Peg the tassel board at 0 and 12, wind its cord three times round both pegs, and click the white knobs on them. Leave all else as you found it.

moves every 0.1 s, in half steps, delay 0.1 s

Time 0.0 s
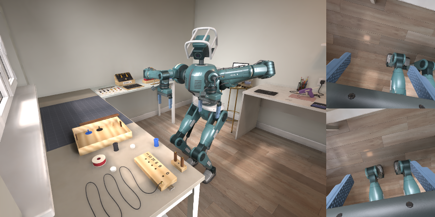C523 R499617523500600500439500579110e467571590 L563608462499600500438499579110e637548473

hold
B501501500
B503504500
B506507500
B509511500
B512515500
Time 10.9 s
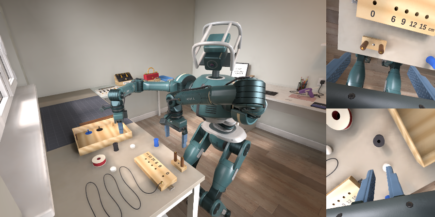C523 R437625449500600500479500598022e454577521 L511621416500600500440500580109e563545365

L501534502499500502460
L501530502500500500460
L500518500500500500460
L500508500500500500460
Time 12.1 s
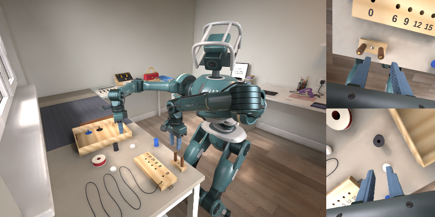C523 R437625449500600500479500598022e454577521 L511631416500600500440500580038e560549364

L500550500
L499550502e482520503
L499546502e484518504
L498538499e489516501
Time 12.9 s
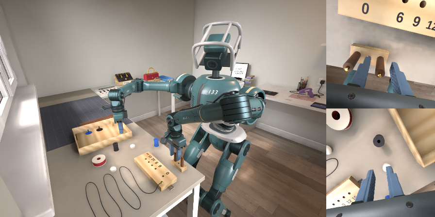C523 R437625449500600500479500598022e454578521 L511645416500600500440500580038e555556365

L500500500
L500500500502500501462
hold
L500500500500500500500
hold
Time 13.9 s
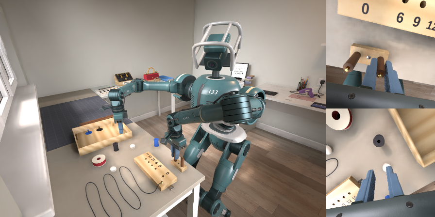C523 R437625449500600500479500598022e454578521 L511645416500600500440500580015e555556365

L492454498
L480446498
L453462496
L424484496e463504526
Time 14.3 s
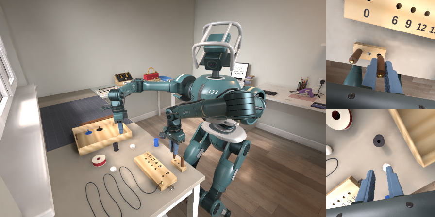C523 R437625449500600500479500598022e454578521 L508635416499600500440500580015e556552366

L408500493e453516532
L406504493e450524535
L410508494e451528538
L420510495e458528535
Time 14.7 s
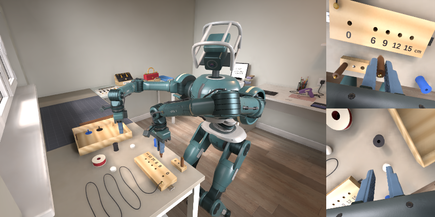C523 R437625449500600500479500598022e454577521 L488634414500600500440500580015e546557374

L443516495e467528528
L466518496e480518517
L484512497
hold
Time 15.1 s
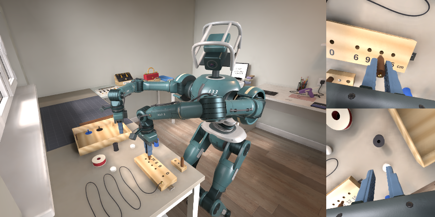C523 R437625449500600500479500598022e454577521 L477638413500600500440500580015e541561378

hold
hold
L501510498
L501520498
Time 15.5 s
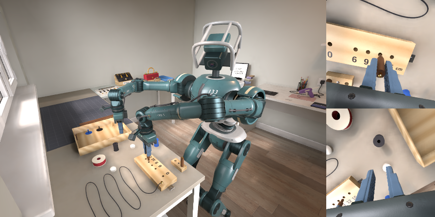C523 R437625449500600500479500598022e454577521 L477638413500600500440500580015e540562378

L501526498
L498526499
L500524500
L500520500
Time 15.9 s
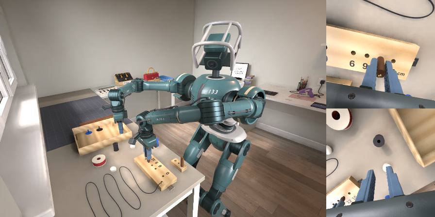C523 R437625449500600500479500598022e454577521 L477644413500600500440500580015e540565378

L500512500
hold
hold
L498502499
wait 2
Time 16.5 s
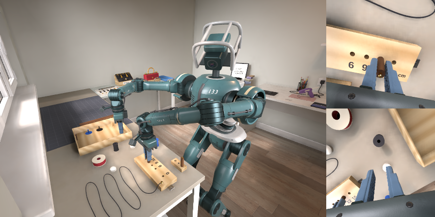C523 R437625449500600500479500598022e454577521 L477644413500600500440500580015e540565378

hold
L500500500
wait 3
L500500500500500500523
hold
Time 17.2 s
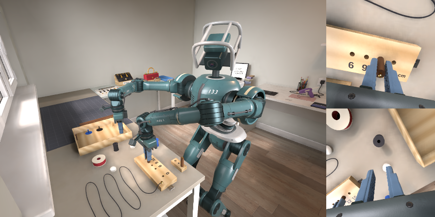C523 R437625449500600500479500598022e454577521 L477644413500600500440500580015e540565378

hold
hold
hold
hold
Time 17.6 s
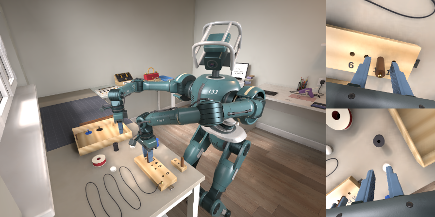C523 R437625449500600500479500598022e454577521 L477644413500600500440500580038e540565378

R501502498 L500498500
R501504490500506500500 L500488500
R504508478500514500500 L500474500
R509514463500522500500 L504450499
R510518451500528500500 L513436498
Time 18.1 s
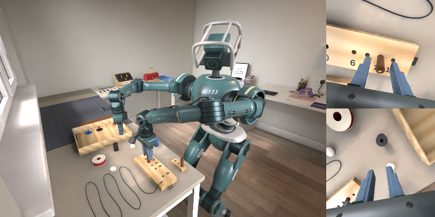C523 R438626446500600500486500599022e454578519 L477640413500600500440500580038e540564378

R512518445500532500500 L535446494
R511520441499534502500 L559466491e543464467
R511522441499534502500 L579484486e554468458
R513522441500534500500 L593496484e562474454
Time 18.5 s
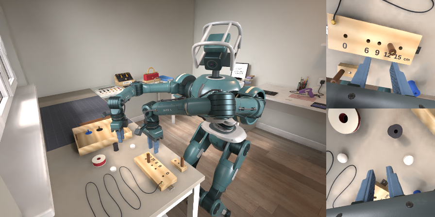C523 R441631432500600500514500599022e454580505 L489630411499600500440500580038e550555370

R513520441500534500500 L597500483
R513522441498534499500 L595498482501500498500
R514532446498532499500 L588500485
R517544451500528500500 L579500488
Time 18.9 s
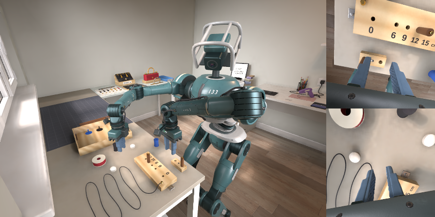C523 R443636420501600500536500593022e456581495 L507629408499600500440500580038e561552363

R519558458499516502500 L559500491
R519564466 L538500492
R513556477 L518500497
R508538486
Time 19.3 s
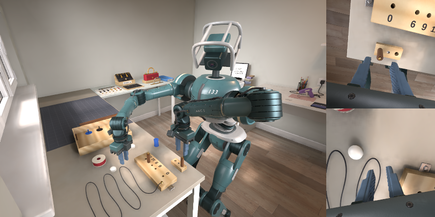C523 R447649411500600500545500589022e460588485 L519629406500600500440500580038e572551357

R504518493
hold
hold
L500502500
L500512500e495498503
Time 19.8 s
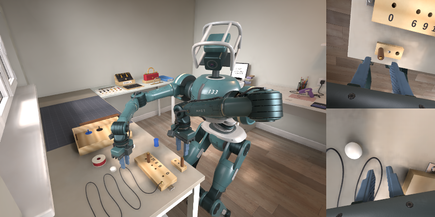C523 R448652410500600500545500589022e461590484 L519629406500600500440500580038e572551357

L500524500
L499536502
L499546502
L500548500
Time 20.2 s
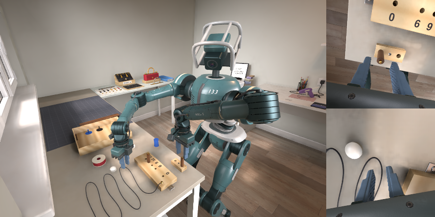C523 R448652410500600500545500589022e461589484 L519636406500600500440500580038e570552357

L500544500
L500534500500498500500
L500526500
L500514500
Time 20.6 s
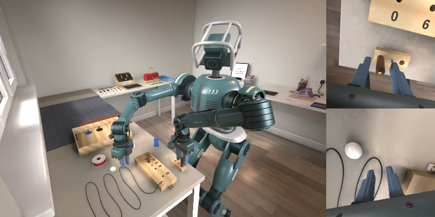C523 R448652411500600500545500589022e461589484 L519645406501600500440500580038e567558357

hold
hold
L500500500500500500462
hold
hold
